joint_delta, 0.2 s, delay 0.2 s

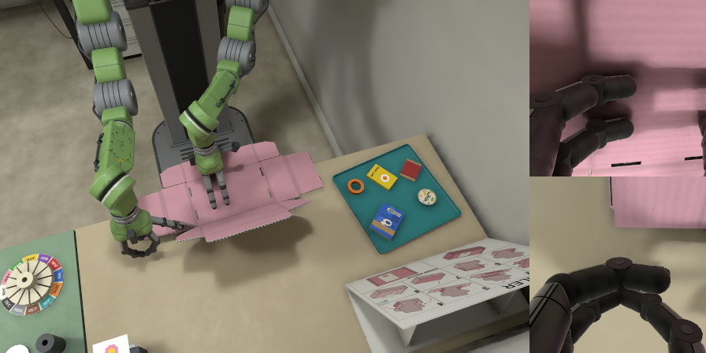R joints 5 15 33 62 136 124 41, 616 -247 818, 18 -3 -98, -1 100 -3, 65, tips 18 22 112, 18 103 128, -18 7 144, -18 -4 144. L joints -33 -3 38 76 128 130 -15, 468 -27 783, 15 0 -99, 99 1 15, 56, tips 19 77 145, 18 5 135, -18 6 135, -18 78 145. Torso joints 656. Base. Camera 1039 -62 1826, -46 15 -88, 30 95 1

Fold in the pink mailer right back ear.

R438429544558449564516499t500500501i500500500m500489495r500513493 L502506492488506499500505t500499501i500493505m500490506r500498501 B500500500
